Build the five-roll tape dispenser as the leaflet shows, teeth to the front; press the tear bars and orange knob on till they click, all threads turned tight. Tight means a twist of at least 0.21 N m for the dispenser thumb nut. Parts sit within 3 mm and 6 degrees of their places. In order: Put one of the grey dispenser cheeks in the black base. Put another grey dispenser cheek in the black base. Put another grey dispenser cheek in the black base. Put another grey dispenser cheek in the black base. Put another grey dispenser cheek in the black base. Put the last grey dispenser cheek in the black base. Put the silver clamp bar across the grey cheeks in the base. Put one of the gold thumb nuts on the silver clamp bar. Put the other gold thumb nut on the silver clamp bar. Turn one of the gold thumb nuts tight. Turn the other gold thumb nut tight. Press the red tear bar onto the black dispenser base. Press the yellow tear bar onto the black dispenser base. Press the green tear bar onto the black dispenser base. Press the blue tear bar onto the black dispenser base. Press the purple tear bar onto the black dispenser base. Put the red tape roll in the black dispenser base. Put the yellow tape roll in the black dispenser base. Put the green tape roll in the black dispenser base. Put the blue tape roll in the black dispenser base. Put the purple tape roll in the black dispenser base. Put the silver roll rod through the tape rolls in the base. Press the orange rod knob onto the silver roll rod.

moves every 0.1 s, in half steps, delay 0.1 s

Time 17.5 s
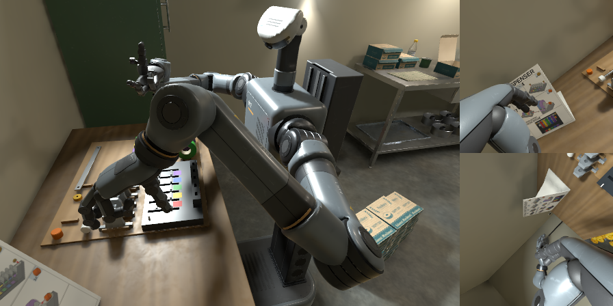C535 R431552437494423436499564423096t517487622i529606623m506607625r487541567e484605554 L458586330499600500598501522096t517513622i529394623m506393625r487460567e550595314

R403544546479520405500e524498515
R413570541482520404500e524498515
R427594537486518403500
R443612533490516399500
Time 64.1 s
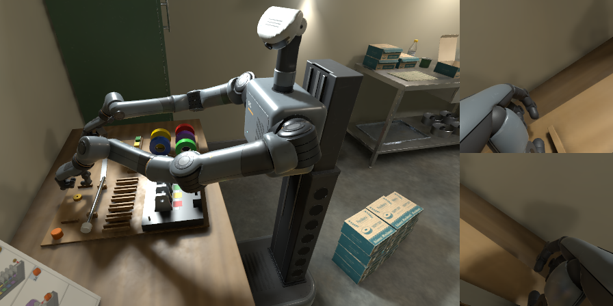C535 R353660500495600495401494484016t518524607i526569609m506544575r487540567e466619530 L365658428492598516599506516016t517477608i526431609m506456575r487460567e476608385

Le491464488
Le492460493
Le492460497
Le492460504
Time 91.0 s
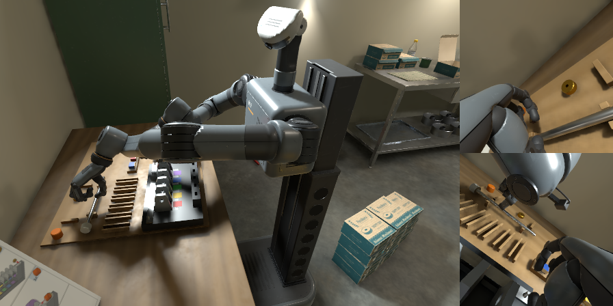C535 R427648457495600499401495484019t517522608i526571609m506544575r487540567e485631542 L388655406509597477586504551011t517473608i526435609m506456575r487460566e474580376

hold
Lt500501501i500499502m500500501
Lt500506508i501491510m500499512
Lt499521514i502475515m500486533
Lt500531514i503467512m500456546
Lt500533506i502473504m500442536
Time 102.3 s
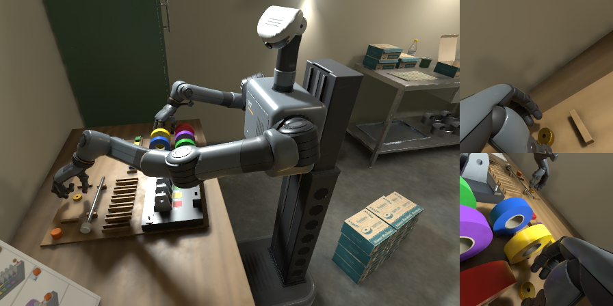C535 R428657522498600499422498437040t517518624i526575624m506574624r487540567e531631556 L369656418497600500596503529040t517481624i526425625m506425625r487460566e474602382

R499508502t500506500i500496500m500496500 L500510500t500494500i500505500m500505500
R499518502 L500518500
R500522500502498501500t500506500i500496500m500496500 L500524500500502500500t500494500i500505500m500505500
R500520500t500505500i500496500m500496500 L500522500t500495500i500505500m500505500
R502512501t500504500i500496500m500496500 Lt500495500i500505500m500505500
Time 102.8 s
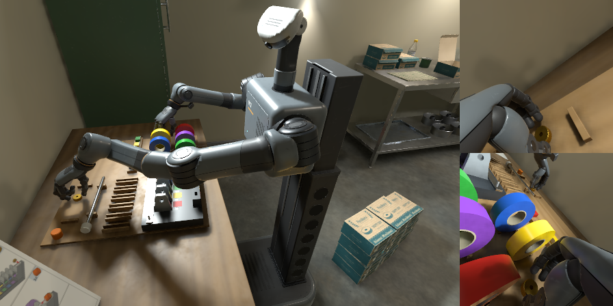C535 R428660522498600499423498436031t517524624i526571624m506571624r487540567e531632556 L368660418497600500596503529030t517476624i526430625m506430625r487460566e475603383

Rt500499500i500496500m500496500 Lt500496500i500505500m500505500
Rt500498500i500496500m500496500 L500502500t500495500i500505500m500506500
Ri500496500m500496500 Lt500498500i500501500m500501500
Ri500496500m500496500 Lt500493498i500502499m500502499r500500499
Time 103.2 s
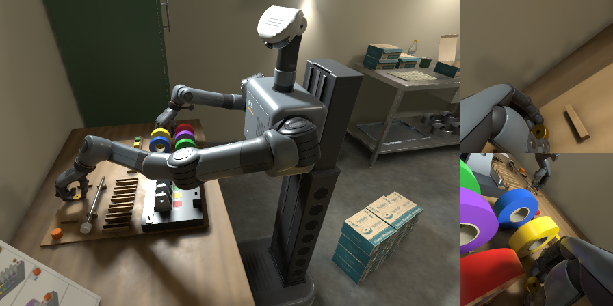C535 R428662522498600500423498436025t516525624i525567625m506566624r487540567e532632556 L368661418497600500596503529022t517473624i525434625m506435625r487460566e475604383

Ri500495500m500495500 Lt501488496i500504498m500504497r500500497
Rt501505499i500499500m500499500 Lt501485495i500506498m500506497
Rt501510498i500498499m500499499r500500498 Lt501487496r500500497
Rt501515497i500497499m500497498r500500497 Lt501487497i499506499m500506498r500500497
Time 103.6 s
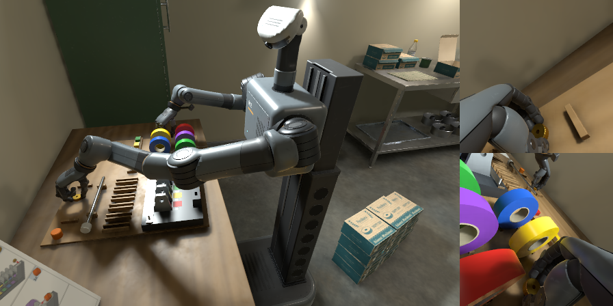C535 R428662522498600499423498436023t516523624i525563625m506562625r487540567e532632556 L369661418497600500596503529020t517471623i525435624m506435624r487460564e475604383

R498498499t501514497i500495498m500495498 L500498500
R498486499t501513497i499493498m500494498r500500497 L500486500r500500497
R500472500i499492498m500493498r500500497 L500472500
R502464501r500500497 L500462500i499507498r500499497
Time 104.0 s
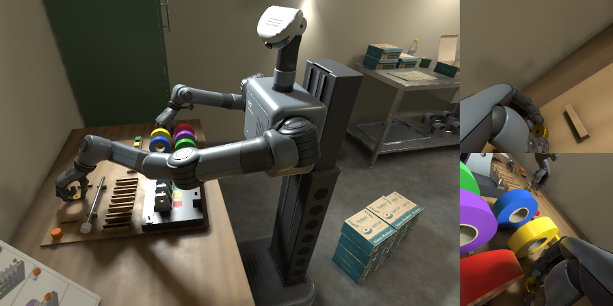C535 R428661522498600499423498436021t516527623i525565625m506563624r487540564e531632556 L369660418497600500596503529020t517471623i525434625m506435624r487460561e475604383

R500466500t501513497r500500497 L500464500
R500478500 L501478498
Rr500501497 Lr500499499
L500500500
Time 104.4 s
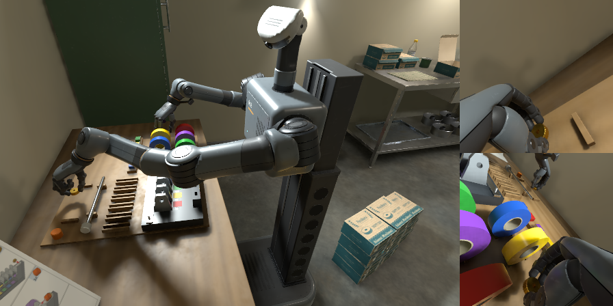C535 R428654522498600500423498436020t516527624i525564625m506563625r487540560e530631557 L369654418497600500596503529020t517471624i525435625m506435624r487459558e474601381

hold
Rr500501499
R500494500 L500494500e501490498
R500486500e500490500 L500486500e499482497
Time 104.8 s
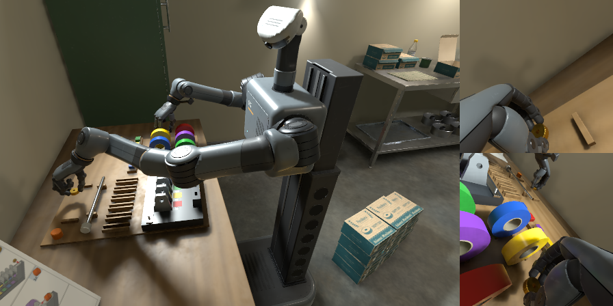C535 R428654522498600499423498436020t516527624i525564625m506563625r487542557e530631557 L369654418497600500596503529020t517471624i525435625m506435624r487458557e474601381

R501476498e501480498 L500476500e499474497
R503468499e503468499 L502468501e501468498
R502460501e502460501 L503460499e501462498
R500454500e499458502 L501454498e501458498
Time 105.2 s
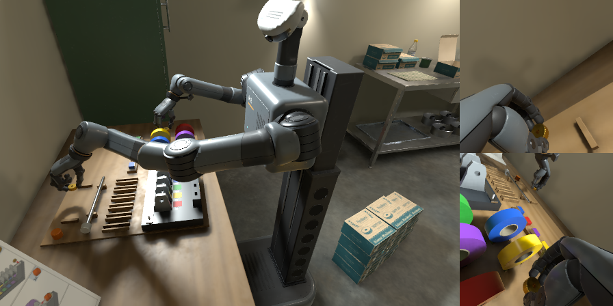C535 R428649522498600499423498436020t516527624i525564625m506563625r487542557e530626557 L369648418497600500596503528020t517471624i525435625m506435624r487458557e474595381

R500448500e497458501 L500448500e499454497
R500454500e500458500 L500452500e501456498
R500456500e500458500 L501456498e500458500
R501458498e500458500 L501458498e500458500
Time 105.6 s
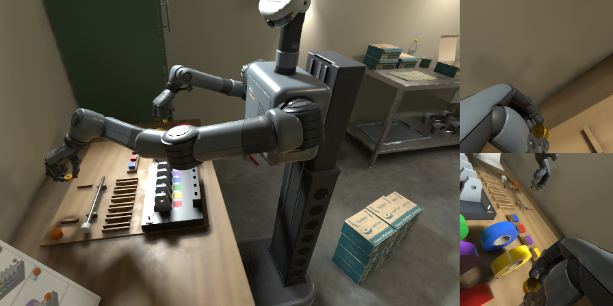C535 R428638522498600499423498436020t516527624i525564625m506563625r487542557e530617557 L369637418497600500596503529020t517471624i525435625m506435624r487458557e474586380

R501458498e500458500 L500458500e500458500
R500458500e502458501 L500458500e500458500
R502458501e502458501 L500460500e500460500
R502458501e500460500 L500458500e501460498
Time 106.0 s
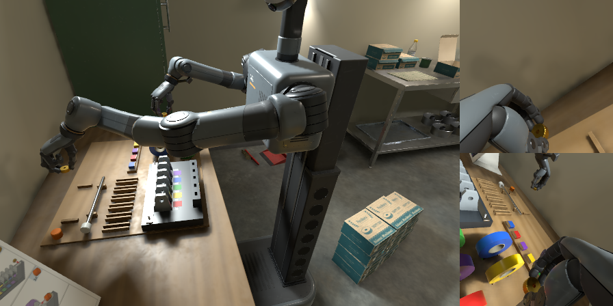C535 R428629522498600499423498436020t516527624i525564625m506563625r487542557e529608557 L368628418497600500596503529020t517471624i525435625m506435624r487458557e474577380

R500460500e500462500 L502460501e501462498
R500460500e500462500 L501460498e501462498
R500462500e500462500 L501462498e500462500
R501462498e501462498 L500462500e500462500
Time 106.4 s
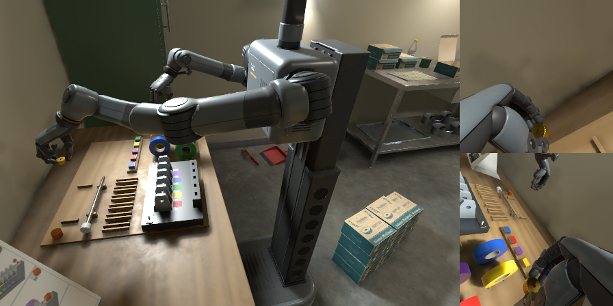C535 R428620522498600499423498436020t516527624i525564625m506563625r487542557e529599557 L369619418497600500596503529020t517471624i525435625m506435624r487458557e474568380

R501460498e500460500 L500460500e500460500
R500460500e500460500 L500460500e500460500
R500462500e503460499 L500462500e500462500
R500458500e501460498 L502458501e501460498
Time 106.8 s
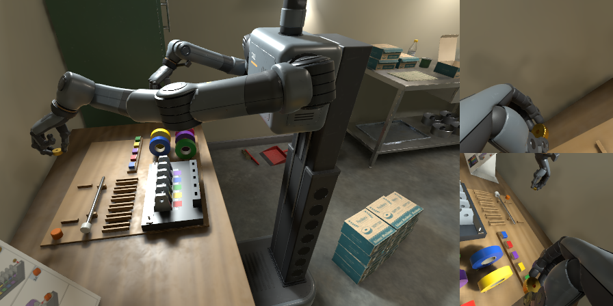C535 R428612522498600499423498436020t516527624i525564625m506563625r487542557e529591557 L368611418497600500596503529020t517471624i525435625m506435624r487458557e474559380

R502458501e502458501 L502458501e501458498
R502460501e502460501 L501460498e500460500
R501460498e500460500 L501460498e500460500
R501458498e500460500 L500458500e500460500
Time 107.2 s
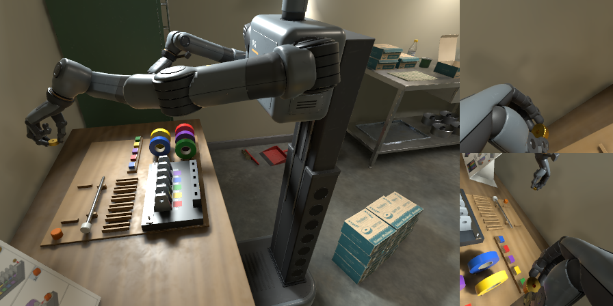C535 R428603522498600499423498436020t516527624i525564625m506563625r487542557e530582557 L369602418497600500596503529020t517471624i525435625m506435624r487458557e474551380

R500460500e500460500 L500460500e500460500
R500460500e500460500 L500460500e500460500
R500462500e501460498 L500462500t502487497r500499499e500460500
R500468500e503460497 L502468501e500462500
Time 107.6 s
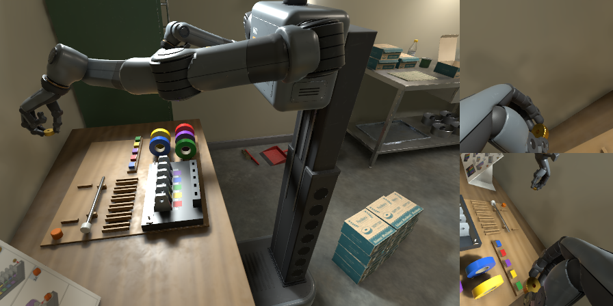C535 R428594522498600499423498436020t516527624i525564625m506563625r487542557e530573557 L368593418497600500596503529020t517471624i525435625m506435624r487458557e474542380

R502476501e505468498 L502476501e502472501
R503486499e503482499 L500486500e500484500
hold
hold
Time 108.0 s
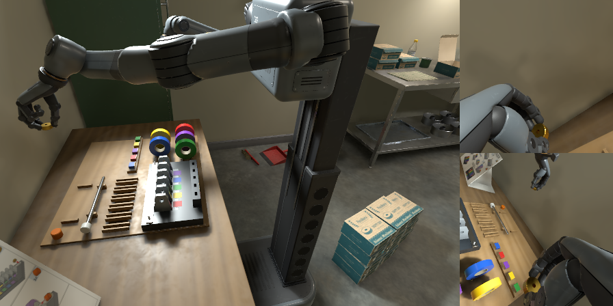C535 R428590522498600499423498436020t516527624i525564625m506563625r487542557e530566557 L369589418497600500596503529020t517471624i525435625m506435624r486457556e474536381

hold
hold
hold
hold
R500498500 Le504522506
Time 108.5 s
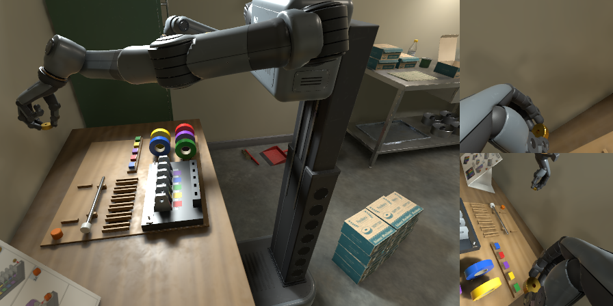C535 R428590522498600499423498436020t516527624i525564625m506563625r487542557e530566557 L368589418497600500596503529020t517471624i525435625m506435624r486457556e474536381

Le510540512
L502500501e511542517
Le510536520
Le510534525
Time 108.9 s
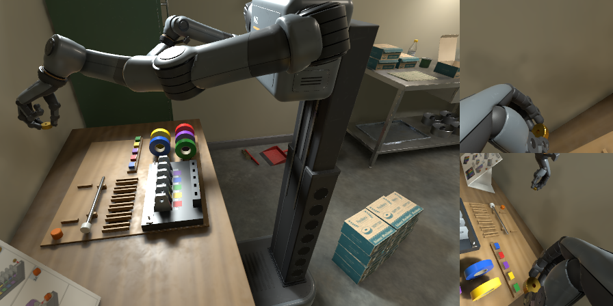C535 R428590522498600499423498436020t516527624i525564625m506563625r487542557e530566557 L368589418497600500596503528020t517471624i525435625m506435624r486457556e475542383

Le509530527
Le511526529
Le510522531
Le509518533
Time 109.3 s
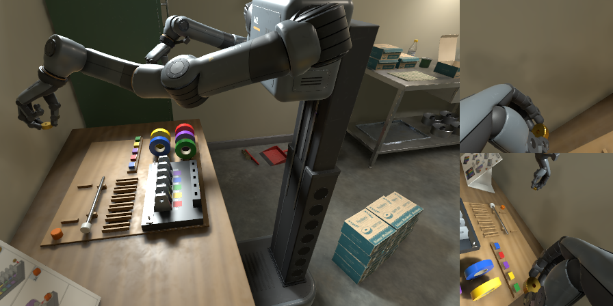C535 R428590522498600499423498436020t516527624i525564625m506563625r487542557e530566557 L369589418497600500596503529020t517471624i525435625m506435624r486457556e477549389

Le509514535
Le509510529
L502500501
hold
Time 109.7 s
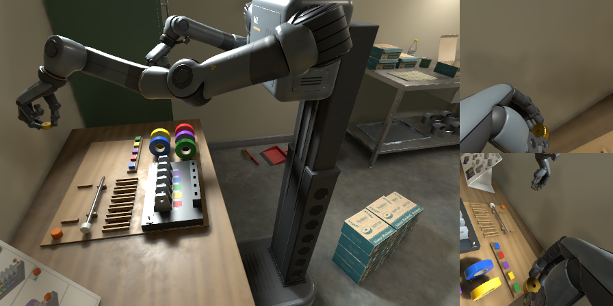C535 R428590522498600499423498436020t516527624i525564625m506563625r487542557e530566557 L368589418497600500596503529020t517471624i525435625m506435624r486457556e479552396

hold
R501500496 L501500498
R501510485500496500500 L513508494
R502524471500490500500 L528520487500498500500e518542462
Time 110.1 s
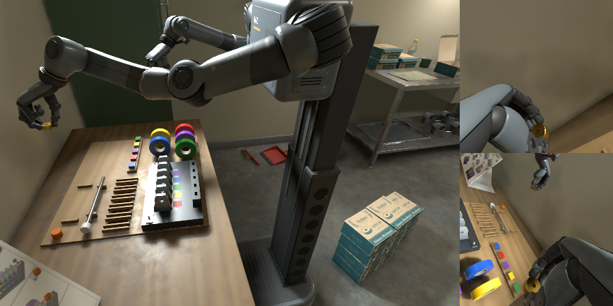C535 R428590521498600499423498436020t516527624i525564625m506563625r487542557e530566557 L369589418497600500596503529020t517471624i525435625m506435624r486457556e479552396

R502544448500480500500 L551538476e532566435
R502564424500472500500 L574554467500496500500e546576415
R500574411500468500500 L586566461e554568398
R502576407499466502500 L591572461501498498500e564562412
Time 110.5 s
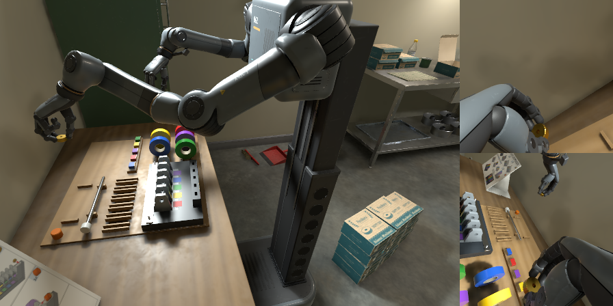C535 R428602509498600499435498424020t516527624i525564625m506563625r487542557e527568556 L381599413496600500595504531020t517471624i525435625m506435624r486457556e486565383

R504578408499466502500 L592572463501496498500e577566441
R503580410498468499500 L591570465
R502578411498466499500 L591570465501496498500
R501578409499466502500 L590570462501496498500
